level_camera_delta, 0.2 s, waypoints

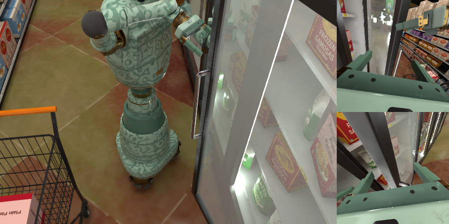R 152 671 965, 72 38 -58, -63 0 -78, 110. L 216 743 1112, -17 7 -98, -98 5 18, 110. Camera 2081, 0 73 68, 100 -1 0

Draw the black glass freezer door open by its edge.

R519503485500501500500 L500500500
